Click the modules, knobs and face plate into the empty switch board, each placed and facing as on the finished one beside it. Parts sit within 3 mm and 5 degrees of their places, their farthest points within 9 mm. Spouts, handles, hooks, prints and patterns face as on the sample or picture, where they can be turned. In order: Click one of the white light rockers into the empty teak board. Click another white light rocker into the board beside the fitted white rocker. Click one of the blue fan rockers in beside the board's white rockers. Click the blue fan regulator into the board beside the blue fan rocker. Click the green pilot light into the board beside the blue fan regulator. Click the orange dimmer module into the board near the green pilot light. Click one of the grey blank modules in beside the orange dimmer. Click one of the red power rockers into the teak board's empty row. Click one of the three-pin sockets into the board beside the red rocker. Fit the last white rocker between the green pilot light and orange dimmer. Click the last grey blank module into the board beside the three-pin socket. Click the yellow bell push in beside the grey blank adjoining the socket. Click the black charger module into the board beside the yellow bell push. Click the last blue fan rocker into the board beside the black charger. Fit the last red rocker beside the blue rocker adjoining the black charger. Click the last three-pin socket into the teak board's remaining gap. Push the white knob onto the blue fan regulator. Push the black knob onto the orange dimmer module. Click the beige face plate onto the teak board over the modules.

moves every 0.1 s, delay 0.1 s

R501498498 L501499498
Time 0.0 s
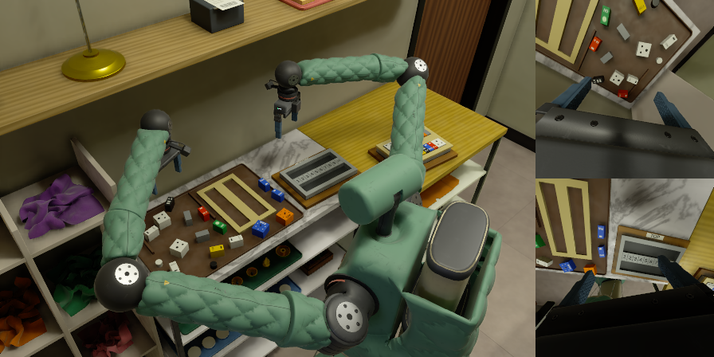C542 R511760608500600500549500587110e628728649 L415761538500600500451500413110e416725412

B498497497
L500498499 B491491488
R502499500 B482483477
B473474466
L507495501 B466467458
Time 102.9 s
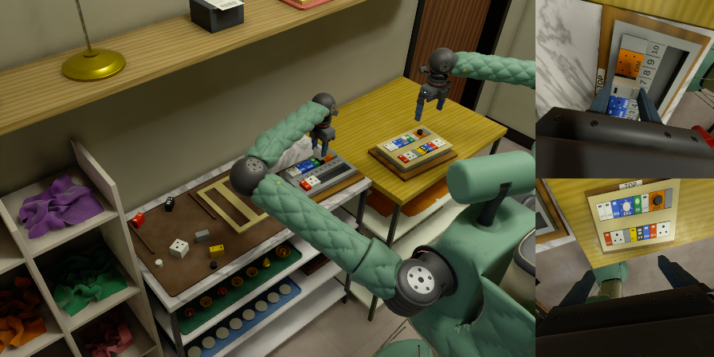C542 R643760631500600500581500559110e766728620 L544801626500600500559500419044e482737515

L500499499
hold
hold
hold
L499499498
L498499497
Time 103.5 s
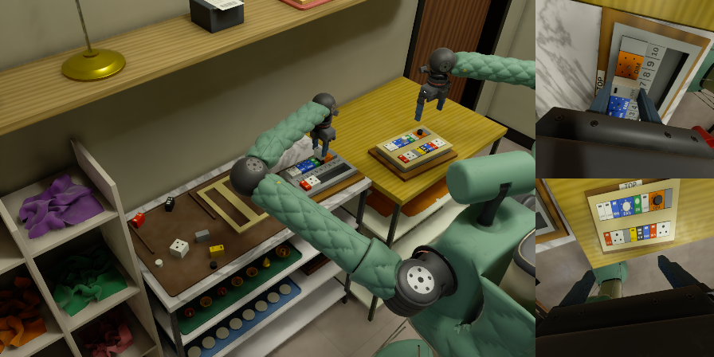C542 R643760631500600500581500559110e766728620 L544801626500600500559500419044e482737516

hold
hold
hold
L500501499
L500504498
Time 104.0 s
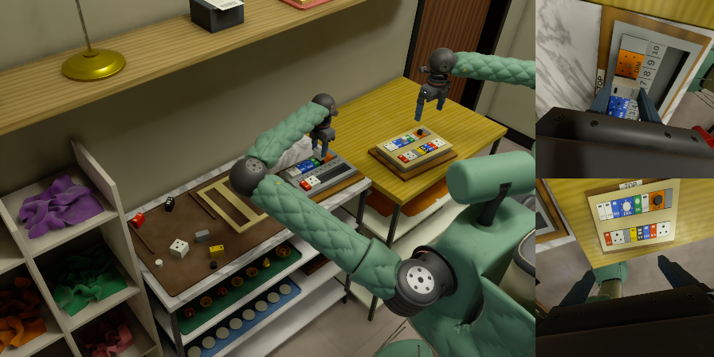C542 R643760631500600500581500559110e766728620 L544802626500600500559500419044e481737515

L500506498
L499507499
L500510499
L500512498
L500514498
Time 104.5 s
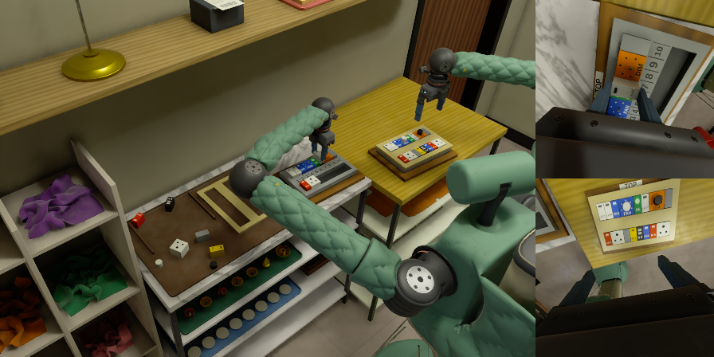C542 R643760631500600500581500559110e766728620 L544807626500600500559500419044e481739516

L500514499500500500500
L500516499
L500519499
L499519498e501510507
L499521498
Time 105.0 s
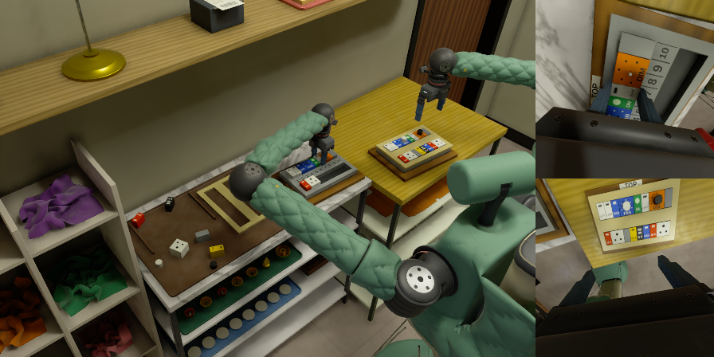C542 R643760630500600500581500559110e766728620 L544812626500600501559501419044e480743517

L499520498
L499519498
L499511498
L500502498
L500501498
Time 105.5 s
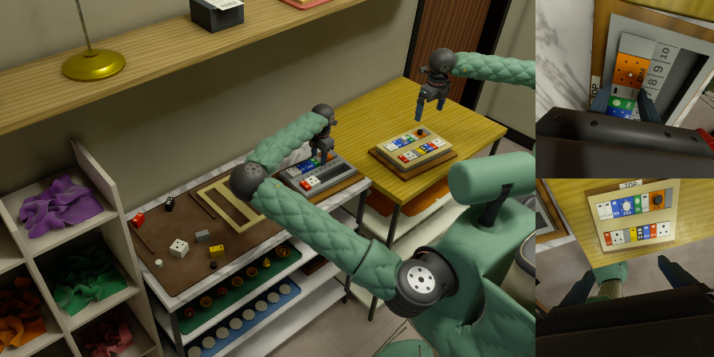C542 R643761631500600500581500559110e766727620 L544812626500600501559501419044e480743517

L500500498
hold
hold
L499500498499500500512
hold
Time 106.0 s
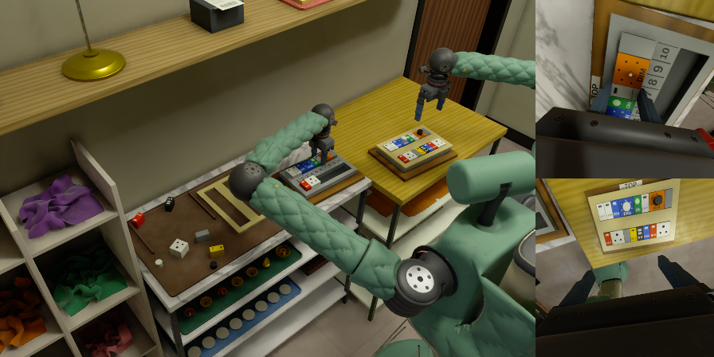C542 R643760631500600500581500559110e766728620 L544812626500600501559501419044e480742517

hold
hold
L501497499
L501490499
L499481497500500500503
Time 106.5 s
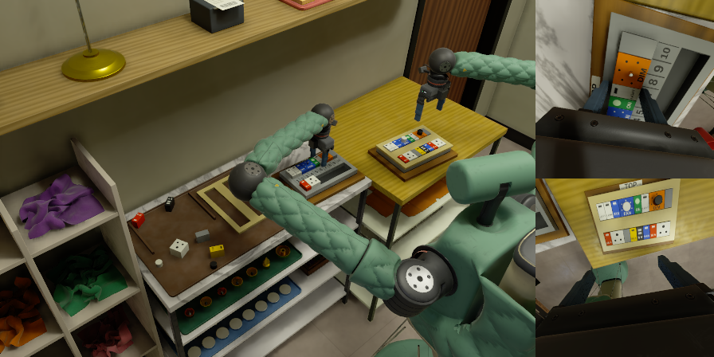C542 R643760631500600500581500559110e766728620 L544812626500600500559500419056e481742517

L491472490500497500500
L481469482500494500500e493488481
L467476470500489500500e485491467
L457487461500485500500e479498456
L451495456500482500500e478502451
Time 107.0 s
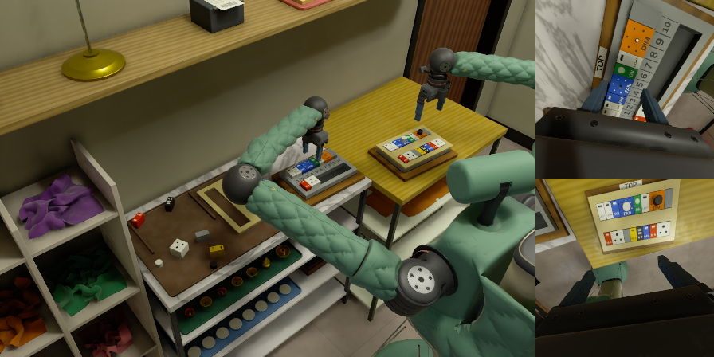C542 R643760631500600500581500559110e766727620 L534800616500600500568500427059e477736507

L450498455500482500500
L451498456500482500500
L452499457500482500500e484508451
L451499455500482500500e486508449
L452499455499482500500e489508451
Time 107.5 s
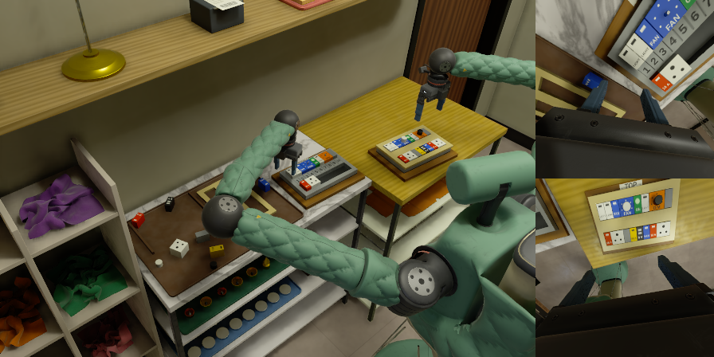C542 R643760631500600500581500559110e766728620 L508800594500600500588500453059e466738477

L451499455499482500500e491510451
L451499456500482500500e493512452
L451499456500482500500e495513454
L452499456500483501500e497513456
L452499456500483501500e499513457
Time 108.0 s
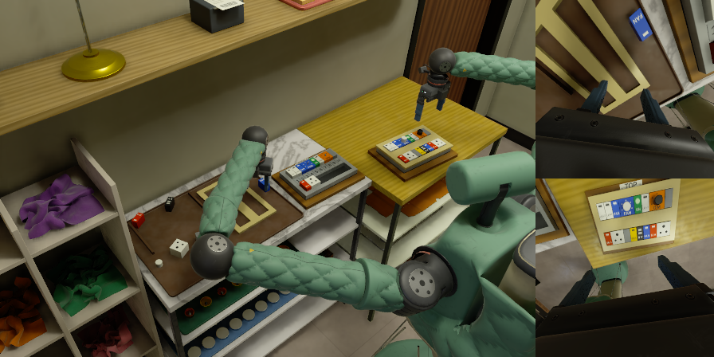C542 R642760631500600500581500559110e766728620 L484800572501600500598499482059e461743448

L452498457500483500500
L451498456499482500500
L452499456499482500500
L453501457500482500500e504513465
L453504457500483501500
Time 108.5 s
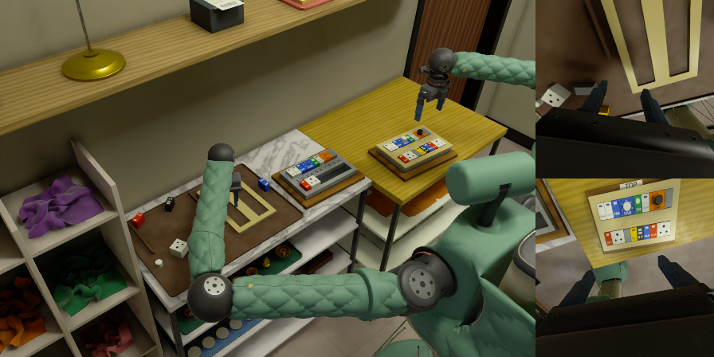C542 R642760630500600500581500559110e766728620 L455800547501600500598499518059e462752423

L461508464499486501500
L467514470499488500500
L480516481500493500500
L490514491500497501500
L498508497
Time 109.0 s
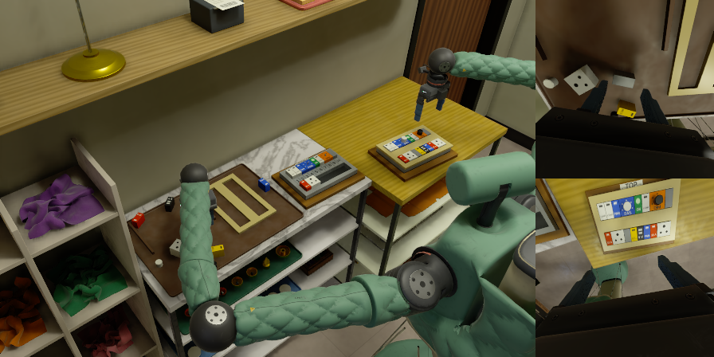C542 R642760630500600500581500559110e766728620 L438806532501600500593499538059e464759408

hold
L502498500
hold
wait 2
L502498501
hold
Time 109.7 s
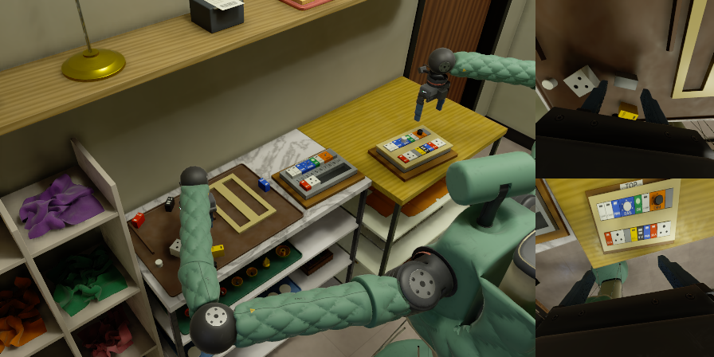C542 R642760630500600500581500559110e766728620 L438808531500600500592500538059e464760408

L502498501
L502498500
hold
hold
L501507499
L501515499e499500503
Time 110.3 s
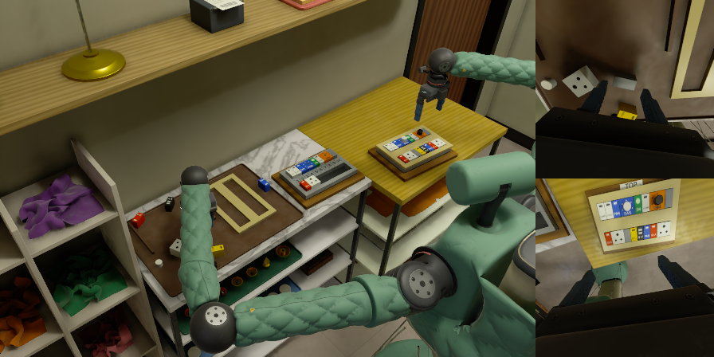C542 R642760630500600500581500559110e766728620 L438808532500600500592500538059e464760408

L501518499
L501514499
L501509499
L501504500501500500460
L502500500500500500460
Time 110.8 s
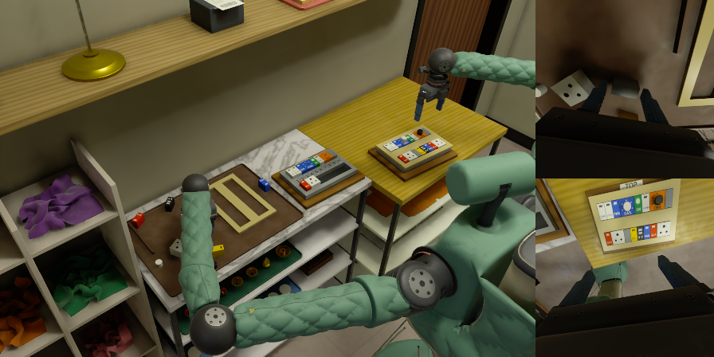C542 R642760630500600500581500559110e766728620 L438816531500600500592500538059e464762408

L502499499500500500460
L501498500500500500460
L501497500500500500490
L501490500500500500490
L502480500500500500490
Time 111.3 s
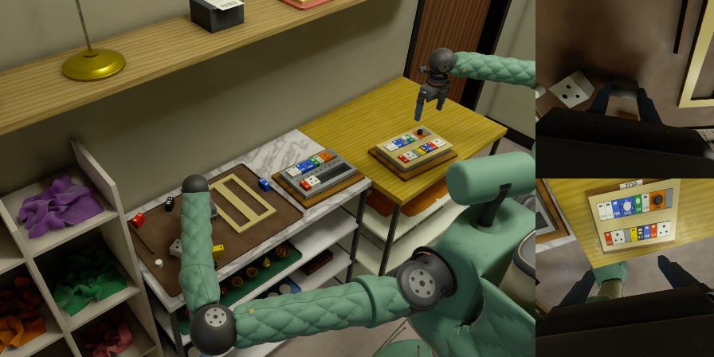C542 R642760630500600500581500559110e766728620 L438816532500600500592500538044e464762408

L504467501500501501500
L509459504500503501500
L526463516500509500500e497483519
L543476527500516500500e496479526
L553487534500520500500
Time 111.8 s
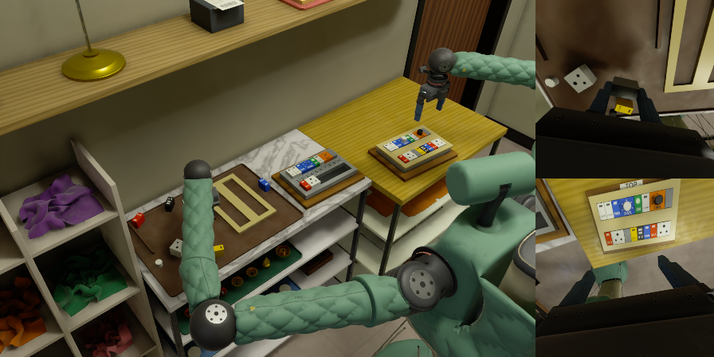C542 R642760630500600500581500559110e766728620 L443802534500600500595500532044e464758410

L555495535500520500500
L557499535500521499500
L557498535500521499500e496483542
L556498534500520500500
L556498534500520500500
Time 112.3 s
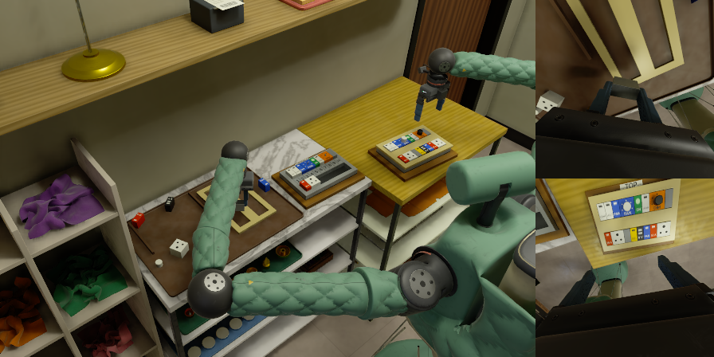C542 R642760630500600500581500559110e766728620 L471799553500600500600500495044e462749427

L556499535500521499500e499486550
L554499534501520499500e501486550
L554498534501520500500e503487552
L554498534501521500500e505490555
L554498533500521500500e507491557
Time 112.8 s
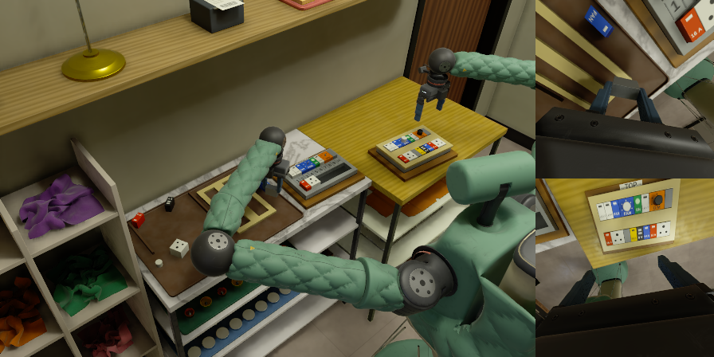C542 R642760631500600500581500559110e766728620 L498799570500600500593500462044e462741452

L555499533500520499500e510491558
L554499534500520499500e512493558
L553500533501520500500e514496558
L547501529501517500500e514498552
L539502524501513499500e514500545
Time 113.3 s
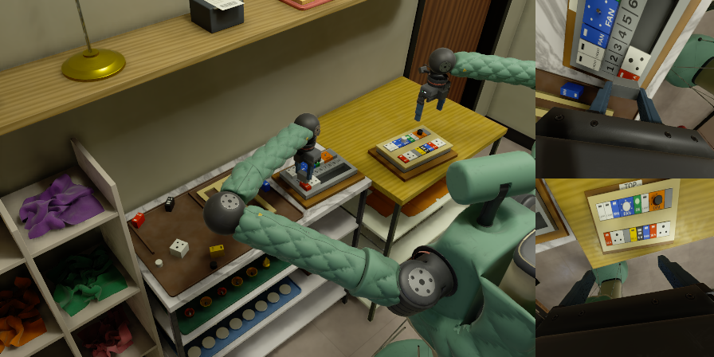C542 R643760631500600500581500559110e766728620 L529799590499600500569500428044e468735481

L527505516500508499500
L516506509500504500500
L507504503
hold
hold
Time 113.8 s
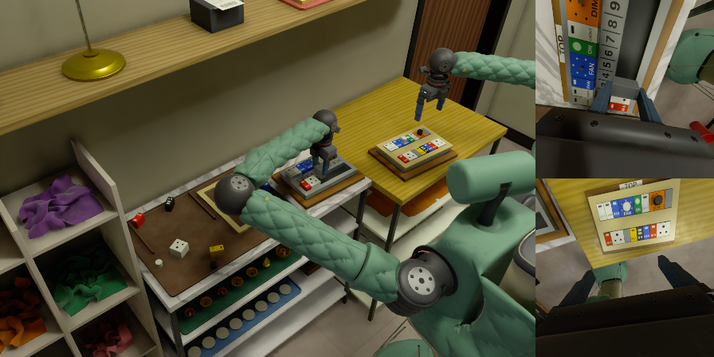C542 R642760631500600500581500559110e766728620 L543802599500600500559500419044e472735495

hold
hold
hold
hold
L498499498
hold
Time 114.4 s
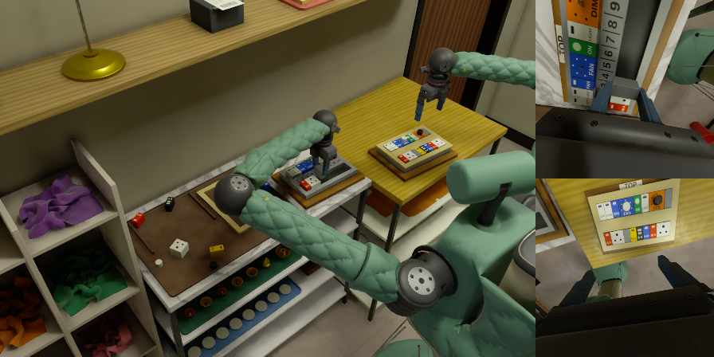C542 R643760631500600500581500559110e766728620 L543802599500600500559500419044e472735495

hold
L500498498
hold
L500499498
L500501499
L500503499
L500506499
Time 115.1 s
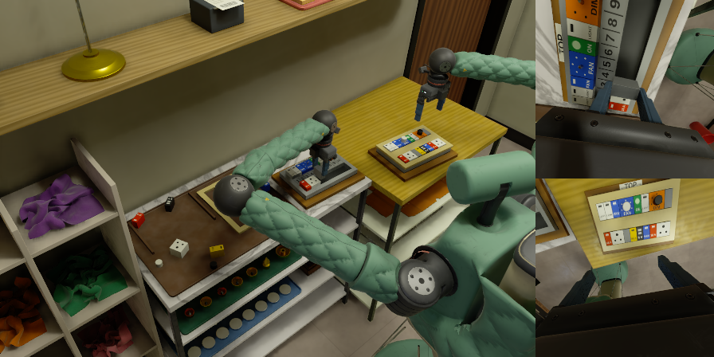C542 R643760631500600500581500559110e766728620 L542802599500600500559500419044e472735494

L500508498
L500511498
L500513498
L500516498
L500516499e499509506
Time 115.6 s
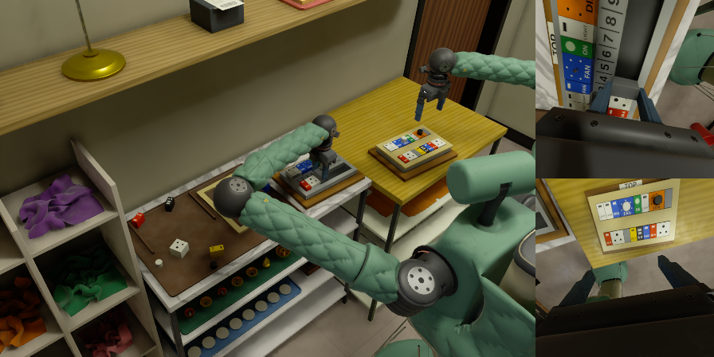C542 R643760631500600500581500559110e766728620 L543807599500600500559500419044e471738495

L500516499e500508507
L500516499e499508505
L500519499
L499519498
hold
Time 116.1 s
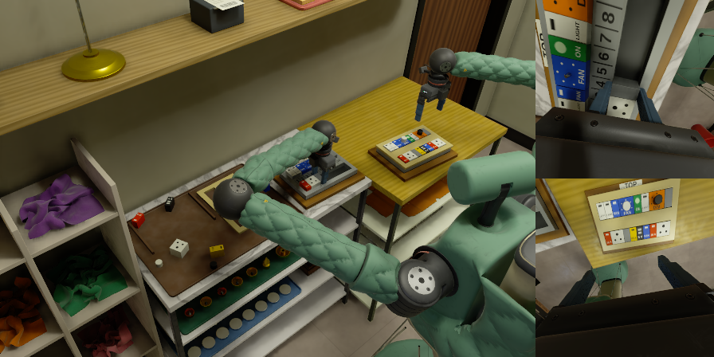C542 R643760630500600500581500559110e766728620 L543812599500600500559500419044e471740496

L499516498
L500507498500500499500
L500500498
L500499498
hold
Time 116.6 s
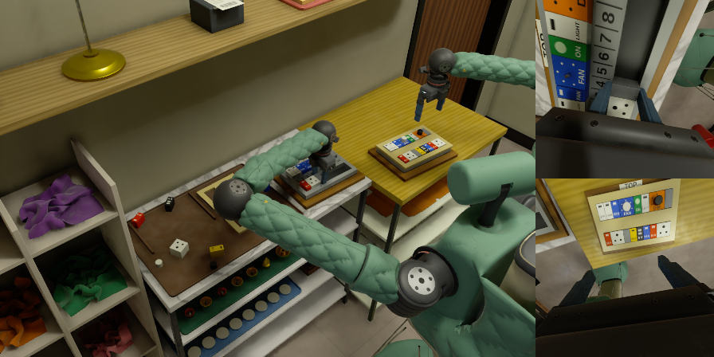C542 R642761631500600500581500559110e766728620 L543812599500600501559501419044e471740496

hold
hold
L500499499500500500512
hold
hold
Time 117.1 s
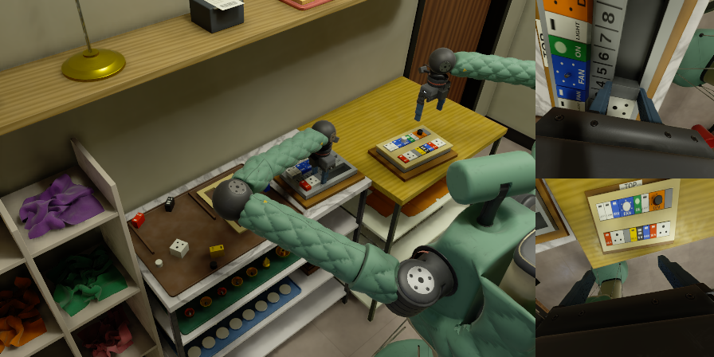C542 R643760631500600500581500559110e766728620 L543812599500600501559500419044e471740496

hold
L500496498
L500488498
L497479496500499500503
L490471489500497500500e499490488
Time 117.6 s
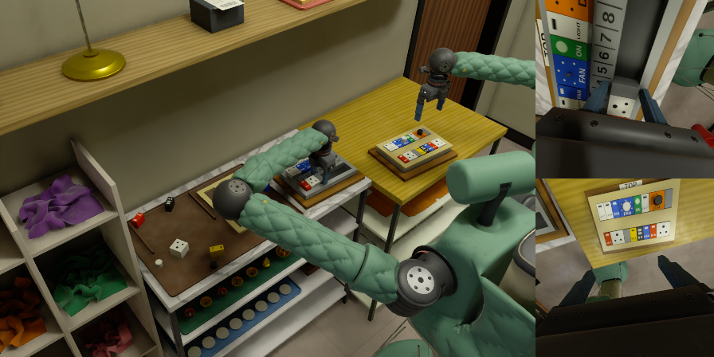C542 R642760631500600500581500559110e766728620 L543811599500600500559500419056e471740495

L479471479500493500500e494490474
L466480467500487500500e488497458
L456490459500483500500e485505449
L453496456500482500500e485509444
L453497456500482500500e487511444
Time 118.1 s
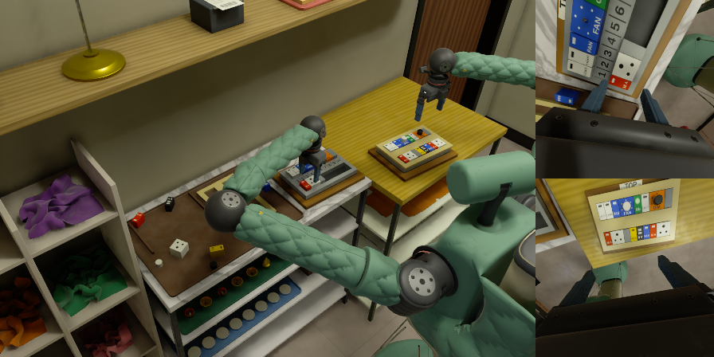C542 R643760630500600500581500559110e766728620 L529800586500600500572500430059e466736476

L455500457500482500500e490513445
L452499456499482500500e492515443
L454499456499483500500e495516446
L454499456500482500500e498517447
L453499455500482500500e500518447
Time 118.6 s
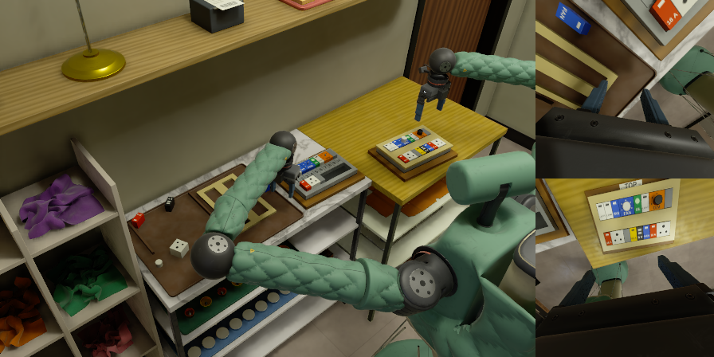C542 R643760631500600500581500559110e766728620 L504799563500600500591500458059e461743444

L453499456500482500500e502520449
L453499456499482501500e504520453
L455499457499482501500e506519457
L454499457500482500500e508519458
L453500456500482500500
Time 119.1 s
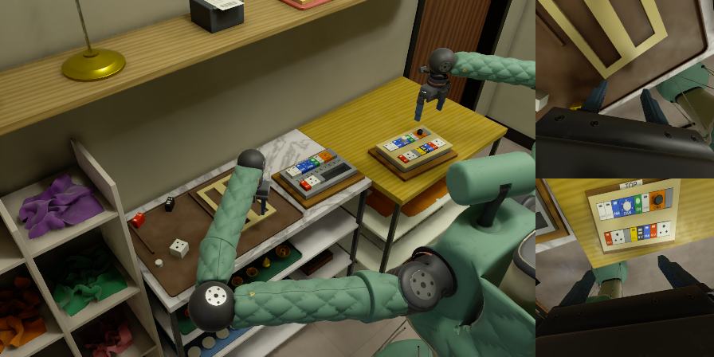C542 R642760630500600500581500559110e766728620 L479799540500600500600500490059e463753415

L454501456499482500500
L458504459499484501500
L464511465500486501500
L473515474500489501500
L486515487
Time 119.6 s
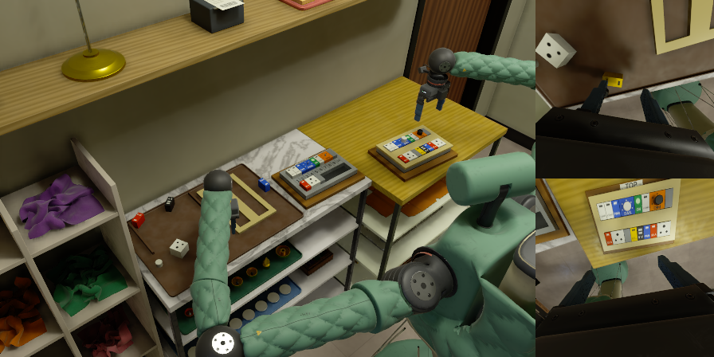C542 R642760630500600500581500559110e766728620 L456802518500600501598500521059e469766394

L495512495499498500500
L500506498
L501500499
hold
hold
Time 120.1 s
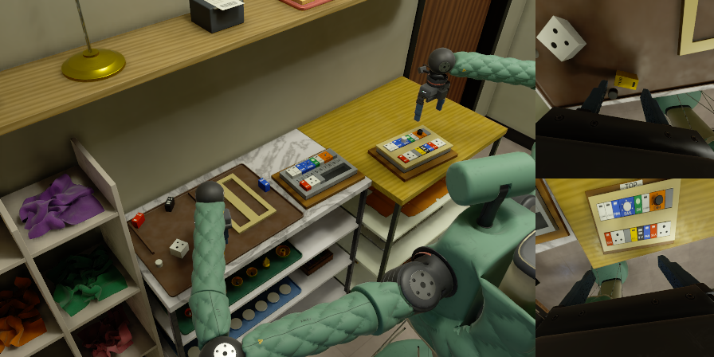C542 R642760630500600500581500559110e766728620 L452808514500600500596500526059e470769390

hold
hold
L503498501
L503498502
hold
hold
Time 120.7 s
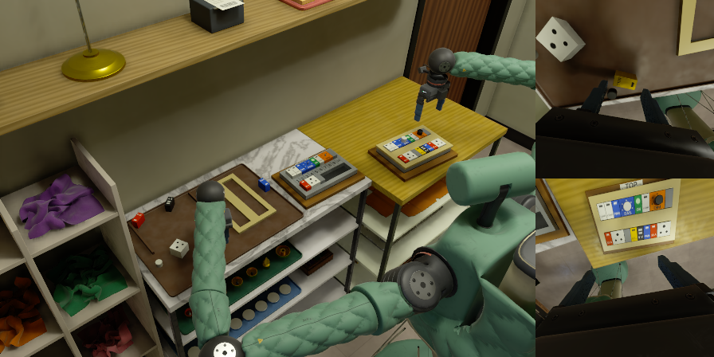C542 R642760630500600500581500559110e766728620 L452808515500600500597500526059e470769391

hold
L501507499
L501515499501500501500
L501518499e500499501
L502515500e499498502
L502508500
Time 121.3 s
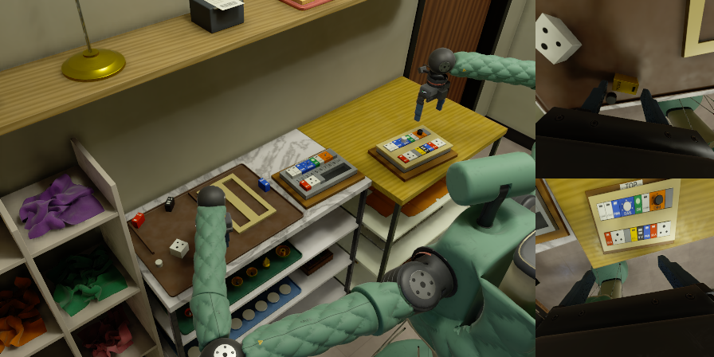C542 R642760630500600500581500559110e766728620 L452814515500600501596500526059e470770390

L502505500500501500460
L501500500500501500460
L501498500500500500460
L501498500500500500460
L501497500500500500490
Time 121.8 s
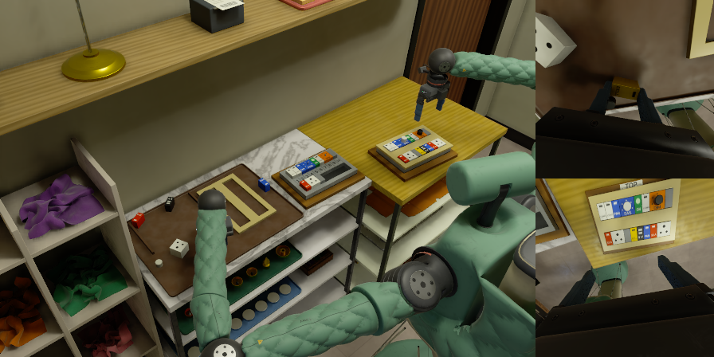C542 R642760630500600500581500559110e766728620 L452817515500600501597500526044e470770390

L501489499500500500490
L502479500500499500490
L505466503500498501500
L510458508500496501500
L525464521499486500500
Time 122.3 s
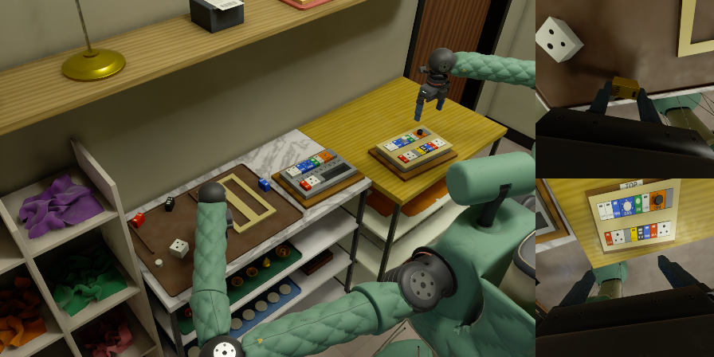C542 R642760630500600500581500559110e766728620 L453807516499600501596501527044e470768391

L540476535499476500500e488472536
L549488544500472500500e487470544
L550495545501471500500e488474547
L551499545501470499500e489475551
L551499544500470499500e491472554
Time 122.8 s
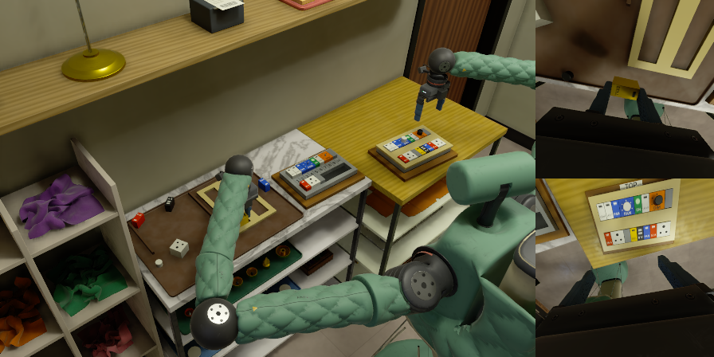C542 R642760631500600500581500559110e766728620 L475799536499600500575501566044e465756408

L551498544500470500500e494470558
L549498544501471500500e497472559
L549499544501471500500
L549499544500470500500
L551499544500470500500e505476566
